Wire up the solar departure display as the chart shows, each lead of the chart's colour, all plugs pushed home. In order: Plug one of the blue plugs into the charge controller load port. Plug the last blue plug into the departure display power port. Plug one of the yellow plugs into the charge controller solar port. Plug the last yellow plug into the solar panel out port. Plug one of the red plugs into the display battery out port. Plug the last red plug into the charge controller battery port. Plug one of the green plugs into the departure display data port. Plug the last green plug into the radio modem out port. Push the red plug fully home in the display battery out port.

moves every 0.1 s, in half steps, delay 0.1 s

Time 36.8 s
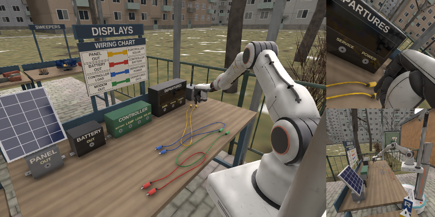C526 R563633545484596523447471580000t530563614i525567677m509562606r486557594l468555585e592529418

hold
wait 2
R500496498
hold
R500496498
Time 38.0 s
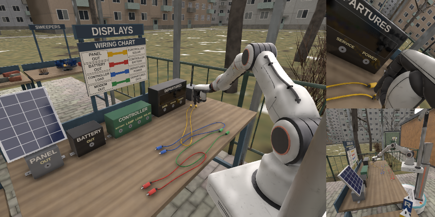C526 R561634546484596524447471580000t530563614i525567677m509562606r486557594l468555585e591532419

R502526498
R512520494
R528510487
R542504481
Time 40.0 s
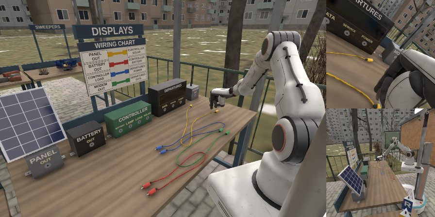C526 R589636530483595525447470579000t530563614i524568677m509562606r486557594l468555585e604521412

R383496556
R383496558
R395500552
R411508544
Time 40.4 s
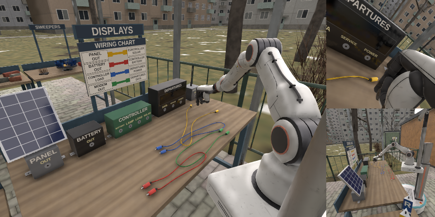C526 R566634541484596523447472580000t530563614i524568677m509562606r486557594l468555585e592528417

R442522527
R478532512
R504530502
R516524496
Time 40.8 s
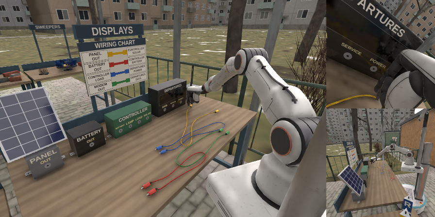C526 R550638549484596523447472580000t530563614i524568677m509562606r486557594l468555585e586536421

R530510489
R542502483
R548498481
R548500481
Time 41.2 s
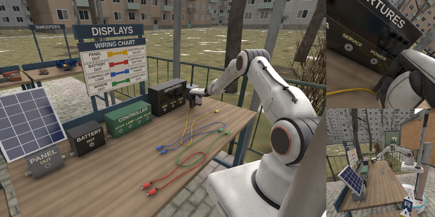C526 R556642548484596525447471579000t530563614i524568677m509562606r486557594l468555585e589536421

R548500479
R548498477
R550498475
R546498475
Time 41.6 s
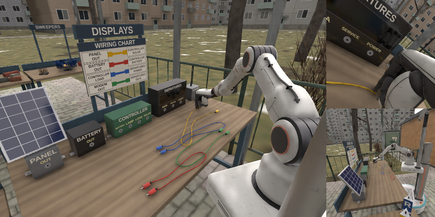C526 R566642544484595525447470579000t530563614i524568677m509562606r486557594l468555585e594532419

R536488477
R526474482
R506452484
R486434478
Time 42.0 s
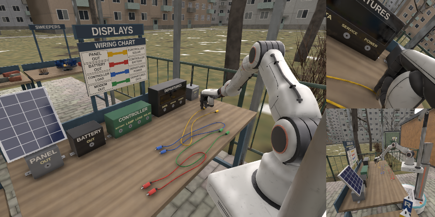C526 R574640539484595525447470579000t530563614i524568677m509562606r486557594l468555585e598528417

R473424448
R468422419
R468426405
R472436411
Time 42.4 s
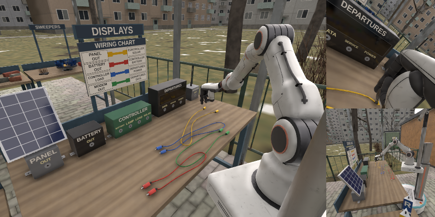C526 R570625529484595525447470579000t530563614i524568677m509562606r486557594l468555585e595512407

R479454432
R485470456
R492488478
hold
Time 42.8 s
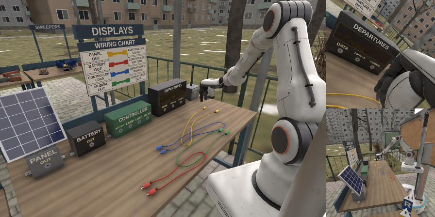C526 R565614514484595526447470579000t530563614i524568677m509562606r486557594l468555585e593499394

hold
hold
hold
Rt499500511i498512503
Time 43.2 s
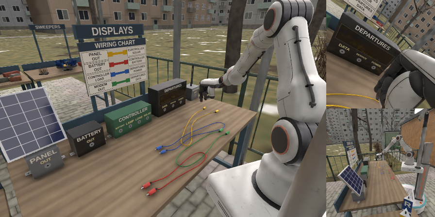C526 R565614513484596525447471579000t530563614i524568677m509562606r486557594l468555585e593499393

Rt497491539i496538506
Rt494458559i497555504l501500500
Rt493426545i498561496
Rt495436518i501542493l502500500
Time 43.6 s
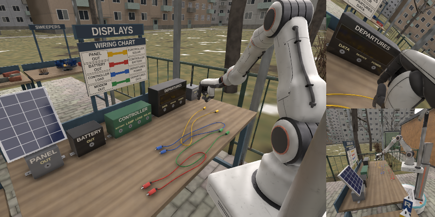C526 R565614513484596524447471579013t527550658i521607683m509562606r486557594l468555585e593499394

Rt498467499
Rt499489497
hold
hold
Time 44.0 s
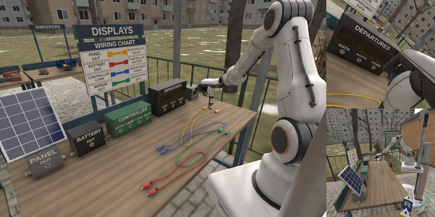C526 R565614513484596524447471579097t522487676i521648676m509562606r486557594l470555585e593499394

R494500484498500502500t500511502i500488502
R485502468492500502500t501517502i500482502
R473508446486498504500t501516501i500484501
R461514427480498508500t500510500i500488500
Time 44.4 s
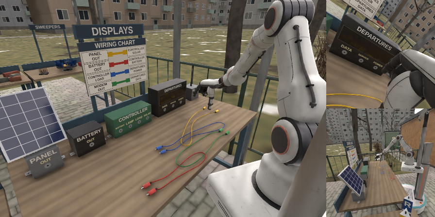C526 R563614510483596522447472580083t521495677i522636678m509562606r486557594l470555585e592498392

R452520411478496510500t500511500i500488500
R450524405476496510500t500512500i500488500
R450532403472496511500t500511500i500488497
R450538405472496511500t500509499i500488489
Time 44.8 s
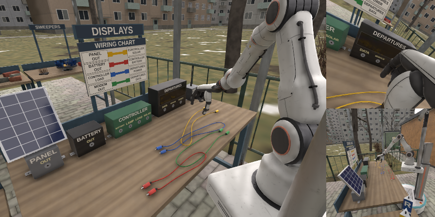C526 R554619492476597507447481583058t522511677i522619678m509562606r486557594l470555585e590494387

R452546409474494510500t500508495i501488481
R454550411476494510500t500509488i502489483
R458552415476496508500t501509483i502490491
R463546425478498508500t500504491i502490498
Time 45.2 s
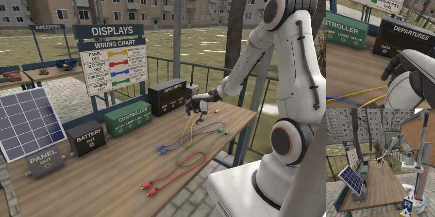C526 R544627474470595491446491583039t522522673i523603662m509562606r486557594l470555585e588494387

R473534446484498506500t501506490i501494500
R483520466490498504500t501510494i500495500
R494508482t501511495i500496500
R500502492t501508499
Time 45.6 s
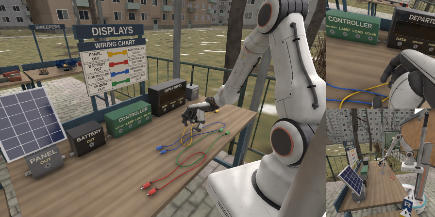C526 R536636459465591477444500583022t523534656i525592657m509562605r486557594l470555585e586496390

hold
hold
Rt500502500
B497504500
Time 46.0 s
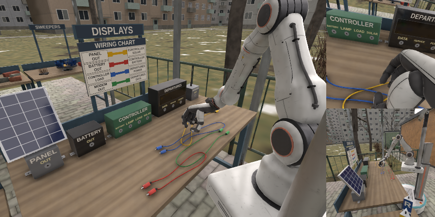C526 R536637458465591476444500583013t524542655i525589657m509562605r486557594l470555585e586496390

Rt500502500 B491513500
Rt500500499i500497499r500500499l500501499 B482526500
Rt501503498i501494498m500500496r500501496l500501497 B475537500
Rt500501500i500500499m500500501r500501500l501500500 B470544499
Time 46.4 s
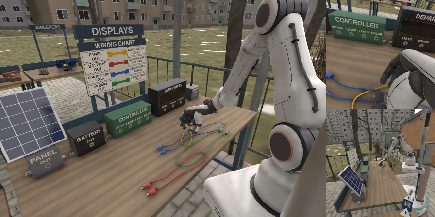C526 R531637451465590476444500583010t524544654i525588657m509562605r486557593l470556584e582496385

Ri500502500m500500502r500500501l501500501 B468546499
B469544500
B475537500
B482527500
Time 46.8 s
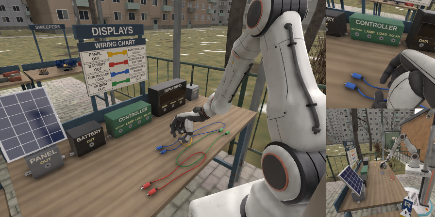C526 R516637432465591477444500583009t524545655i525588656m509562606r486557593l470556585e567496366

B491514500
hold
hold
hold
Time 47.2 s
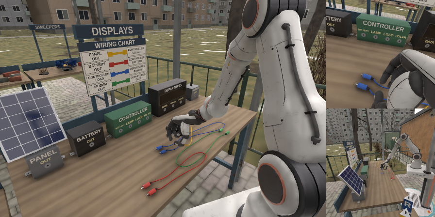C526 R512637428465591477444500583009t524545655i525588656m509562606r486557593l470556585e562496359

hold
hold
hold
hold
R490508494
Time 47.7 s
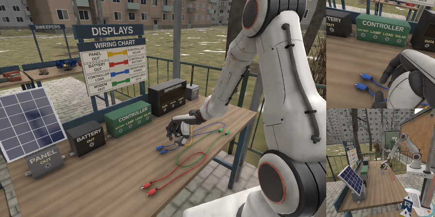C526 R512637428465591476444500583009t524545655i525588656m509562606r486557593l470556585e562496360

R478520490
R466536485
R464542483
R472540485500498500500
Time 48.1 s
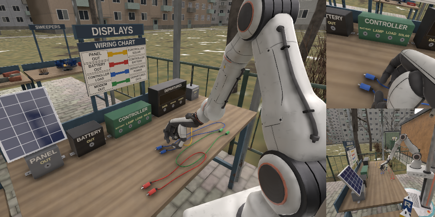C526 R508641426465591476444500583009t524545655i525588656m509562606r486557593l470556585e559498362

R482528488
R484512486
R482504482
R482504484
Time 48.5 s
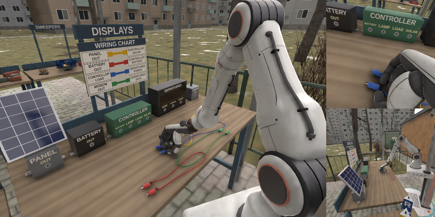C526 R503648424465591476443501582009t524545655i525588656m509562606r486557593l470556585e556502366

R486508488i499500501
R494506492
R498504494500500500500
hold
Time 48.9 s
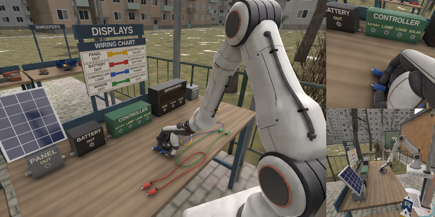C526 R500648422465591476444500583008t524545654i525588656m509562606r486557593l470556585e554502365

hold
Rt500499501i499501501
Rt500501501i500499501
Rt500504501i500496501
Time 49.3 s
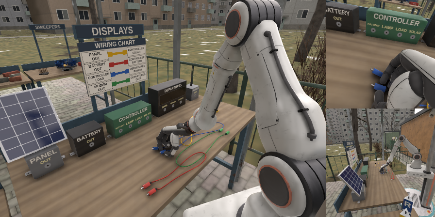C526 R499648422465591477444500583008t524545654i525588656m509562606r486557593l470556585e554502365

hold
R502506496t500504500i501495500
Ri501495500
Rt499503500i500495500
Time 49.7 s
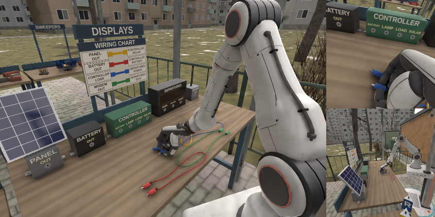C526 R499648422465591477444500583002t525550655i526583656m509562606r486557593l470556585e554502365

Rt499499500i500499500
Rt500504498i501495498m500500497r500500498l500500498
Rt500508496i501492496m500499495r500500496l501500496
Rt500509496i501491496r500500496
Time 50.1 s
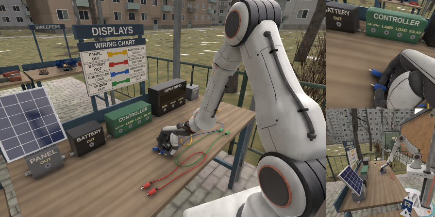C526 R499648422465591477444500583000t525550654i526581656m509562604r486557592l470556583e554502365

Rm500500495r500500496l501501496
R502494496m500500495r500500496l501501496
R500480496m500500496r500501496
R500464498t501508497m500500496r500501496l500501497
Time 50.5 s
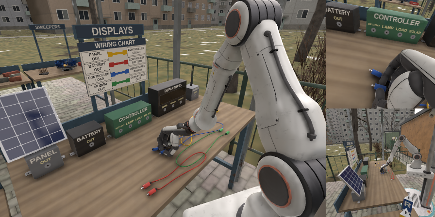C526 R499648421465591476444500583000t525551653i526581656m509561598r486557587l470557579e554501365

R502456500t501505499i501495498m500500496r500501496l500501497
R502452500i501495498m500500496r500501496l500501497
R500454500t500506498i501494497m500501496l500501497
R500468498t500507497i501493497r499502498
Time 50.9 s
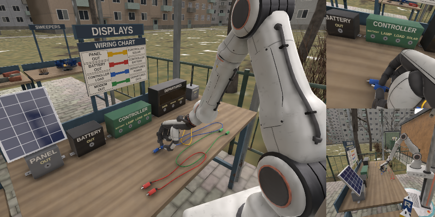C526 R499638422465591477444500583000t525551654i526580656m509561592r486558582l470558574e555496359

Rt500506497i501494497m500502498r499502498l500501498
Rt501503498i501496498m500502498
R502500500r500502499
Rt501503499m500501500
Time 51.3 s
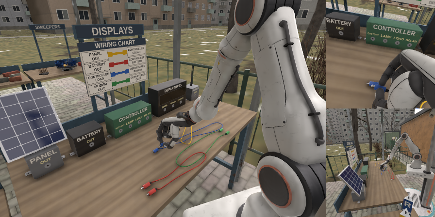C526 R499636421465591476444500583000t525551654i526580656m509564589r486560580l469559572e556494356

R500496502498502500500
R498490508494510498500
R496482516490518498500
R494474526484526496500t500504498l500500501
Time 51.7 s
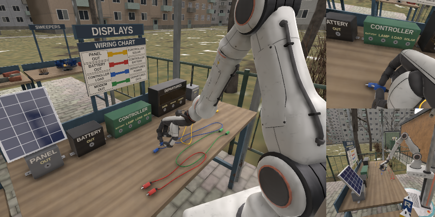C526 R499635423465590475448503585000t525551654i526580656m509564589r486561579l469559572e556494356

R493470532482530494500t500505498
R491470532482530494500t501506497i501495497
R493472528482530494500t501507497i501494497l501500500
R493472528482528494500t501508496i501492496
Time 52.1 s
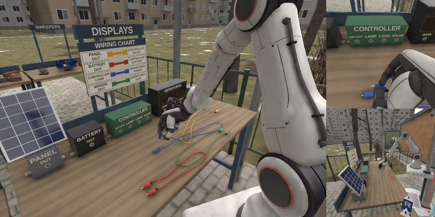C526 R497630428462588471465515592000t525551654i526580656m509564589r486561580l468559572e554493353

R493474530486530494500t501509496
R493476532486532494500i502491496
R491480530486532496500
R493486530490534496500
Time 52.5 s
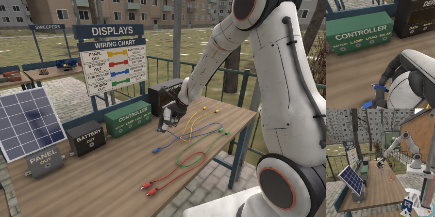C526 R495624436457585469490530595000t525551654i526580656m509564589r486561580l469559572e553492351

R493492530492536494500
R491494530494536494500
R493502528498534494500
R492508526500532494500
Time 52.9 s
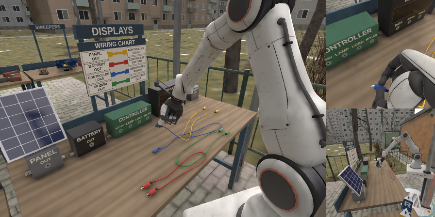C526 R493622444453585476516535592000t525551654i527580657m509564589r486561580l469559572e550493352

R492512522502532496500
R492512522504530496500
R494516518506526496500
R494518518508526496500
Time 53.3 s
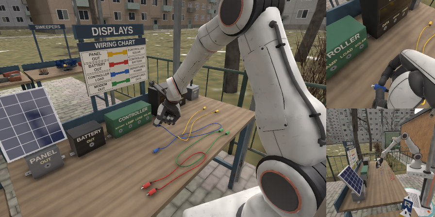C526 R491625450451586488537533587000t525551654i527580657m509564589r486561580l469559572e546495353

R494520518508526494500
R492518516508524494500
R490524520508528494500
R485530528510532494500
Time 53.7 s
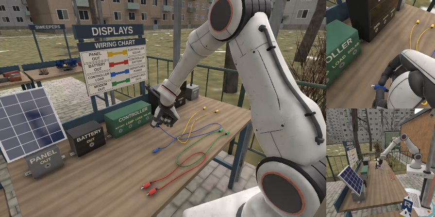C526 R489629455453588501554527580000t525551654i527580657m509564589r486561580l469559572e542497355

R481536534510532494500
R471538541508522496500
R461538543506512498500
R463526539
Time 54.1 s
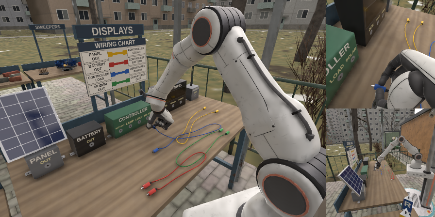C526 R483637464457589515568521570000t525551654i527580657m509564589r486561580l469559572e533505361

R471510529
R484500516
Rt501508497i501492496
R502498500
